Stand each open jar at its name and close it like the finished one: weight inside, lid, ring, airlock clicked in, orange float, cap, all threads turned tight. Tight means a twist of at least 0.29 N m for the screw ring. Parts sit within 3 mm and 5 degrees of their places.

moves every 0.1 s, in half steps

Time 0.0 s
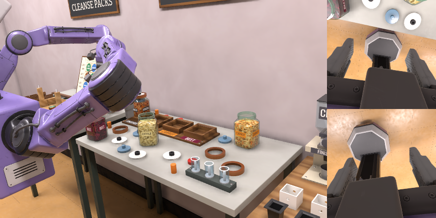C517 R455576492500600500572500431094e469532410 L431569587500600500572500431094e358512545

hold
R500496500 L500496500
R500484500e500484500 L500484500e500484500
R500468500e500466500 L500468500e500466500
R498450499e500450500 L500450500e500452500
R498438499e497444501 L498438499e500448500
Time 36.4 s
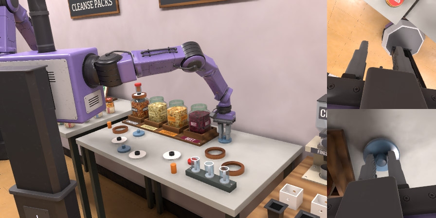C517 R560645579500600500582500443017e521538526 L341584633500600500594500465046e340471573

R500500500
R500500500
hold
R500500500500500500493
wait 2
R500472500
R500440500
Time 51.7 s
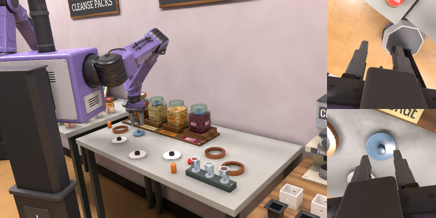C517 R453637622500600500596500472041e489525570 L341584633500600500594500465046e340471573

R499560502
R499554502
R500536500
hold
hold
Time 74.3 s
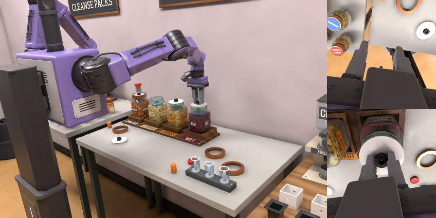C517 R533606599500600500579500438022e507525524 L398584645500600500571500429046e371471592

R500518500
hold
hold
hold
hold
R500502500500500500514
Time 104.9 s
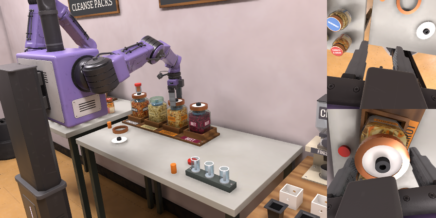C517 R507611626500600500472500404094e484530549 L398584645500600500571500429046e371471592

R500500500500380500500
R500500500500380500500
R500500500500380500500
R500500500500380500500
R500500500500380500500e512514492
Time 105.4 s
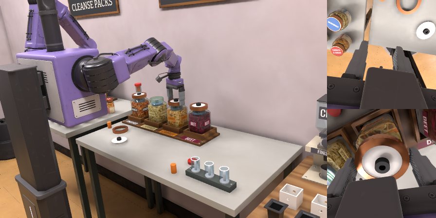C517 R507611626500600500561500421094e486533548 L398584645500600500571500429046e371471592

R501500498500380500500
R501500498500380500500
R500500500500386500488
R500500500500420500500
hold
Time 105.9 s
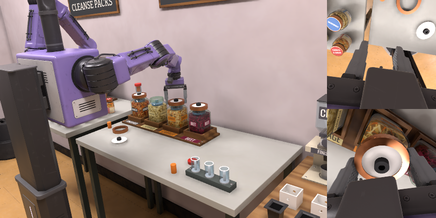C517 R507611626500600500600500496087e488535547 L398584645500600500571500429046e371471592

hold
R500500500500504500500
R500500500500530500493
R500500500500560500504
R500500500500590500500
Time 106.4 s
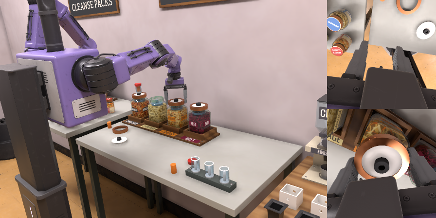C517 R507611626500600500600500491087e488534547 L398584645500600500571500429046e371471592

R500500500500608500500e497496503
R500500500500616500500
R500500500500620500500
R500500500500620500500
R500500500500622500500
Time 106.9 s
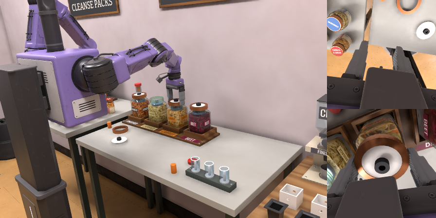C517 R507611626500600500551500414087e486533548 L398584645500600500571500429046e371471592

R500500500500622500500
R500500500500622500500
R500500500500620500500
R500500500500620500500e492496508
R500500500500620500500
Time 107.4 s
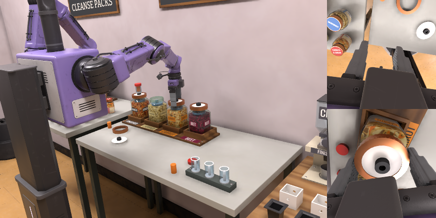C517 R507611626500600500460500408087e483530549 L398584645500600500571500429046e371471592

R500500500498618499500
R500500500498604499500
R500500500498584499500
R500500500500552500500
hold
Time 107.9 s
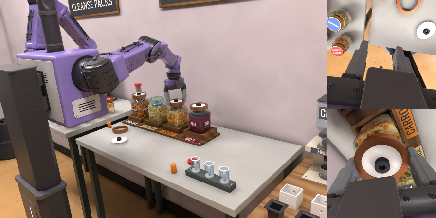C517 R507611626500600500411500455087e481530551 L398584645500600500571500429046e371471591

hold
R503500499500510500500
hold
hold
R500500500500506500510
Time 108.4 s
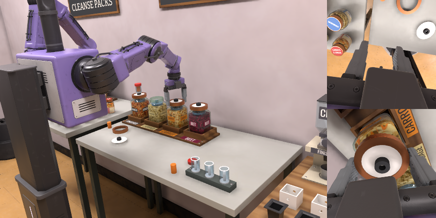C517 R507611626500600500409500459087e481529551 L398584645500600500571500429046e371471591

hold
R502498501
hold
hold
hold
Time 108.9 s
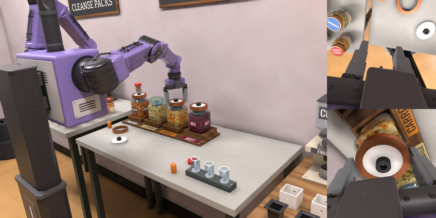C517 R507611626500600500408500461094e481530551 L398584645500600500571500429046e371471591

hold
hold
R499496497
R499474497
R502448496
R504422486500498500500e511442479
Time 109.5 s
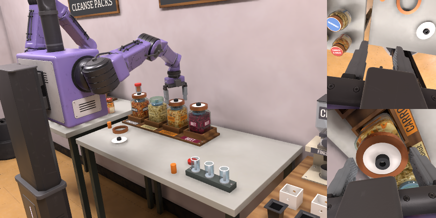C517 R507607626500600500408500462094e481526550 L398584645500600500571500429046e371471591

R507416468500494500500e519424465
R516430435500486500500
R523458403500478500462
R527488383500474500500
R526510374497472501500e544432410
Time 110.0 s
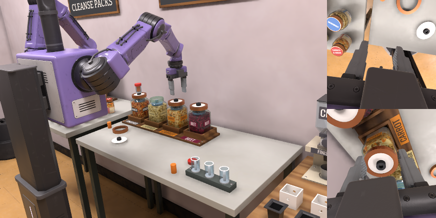C517 R511594611501600501413501451056e487506537 L398584645500600500571500429046e371471592

R527524373497472501500
R528528375497472501500
R528530375499472502500
R528530375499472502500e535478411
R528530375500472500500e534486408
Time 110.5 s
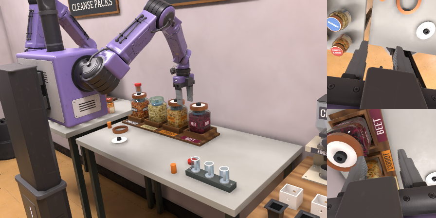C517 R516599586500600501424500435056e496497517 L398584645500600500571500429046e371471592

R528528375498474499500e532492407
R528528375498474499500
R527528377497474501500
R529528378497472501500
R529528378498472499500e517510401
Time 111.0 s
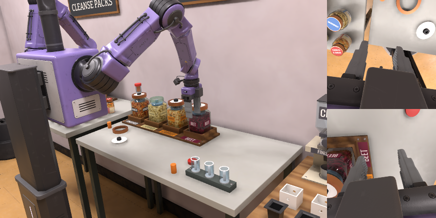C517 R523606555500600500441500419056e502496496 L398584645500600500571500429046e371471592

R530528376500474500500e512516397
R528530375500474500500e507520395
R528528375498474499500e499522398
R527528377498472499500e494526400
R529528378498472499500e489528402
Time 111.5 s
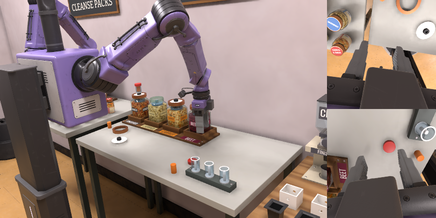C517 R530613528500600501459501409056e503501472 L398584645500600500571500429046e371471592

R530528376498474499500
R528530375498474499500e478508439
R528530375498474499500e476490469
R530528376496474498500e479480487
R531524379496474498500e483484493
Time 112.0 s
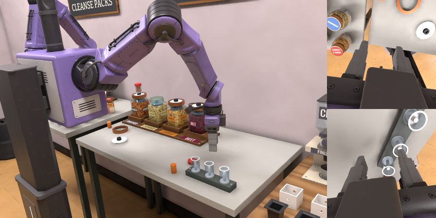C517 R536620500500600501479501402056e498502458 L398584645500600500571500429046e371471592

R527522394498476499500e490488498
R523518414498482499500e496494500
R513510447498488499500e498496504
R506504474e501498503
Re501498503
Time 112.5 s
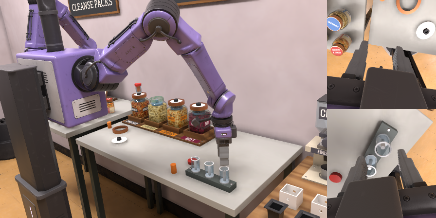C517 R540623483500600500492500400056e497501457 L398584645500600500571500429046e371471592

hold
hold
R501518498e512508514
R502540496e524516525
R503562497e539528538
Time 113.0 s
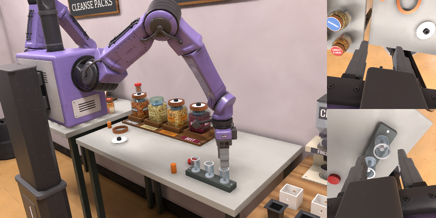C517 R540626483500600500492500400056e499502459 L398584645500600500571500429046e371471592

R503570499e542538535
R502566501e535540525
R498552499
R498530499
hold
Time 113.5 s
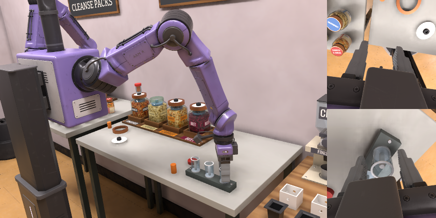C517 R540639483500600500492500400056e506509465 L398584645500600500571500429046e371471592

hold
R500498500500500500465
hold
R500500500
hold
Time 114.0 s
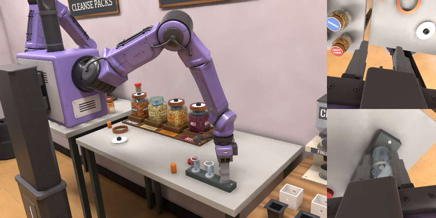C517 R540639483500600500492500400033e506510465 L398584645500600500571500429046e371471592

hold
hold
R500474500
R501446503
R500414515500498500500
R496400531500496500500e457428515
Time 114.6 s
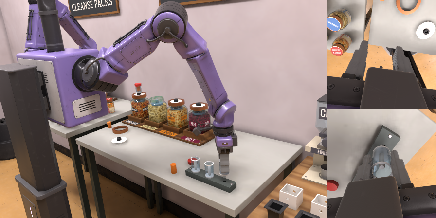C517 R540629484500600500493500400033e503504464 L398584645500600500571500429046e371471592

R495400559500492500500e462430530
R493410584499488502500
R494428608499486502500
R494444619499484502500
R492454624502482501500
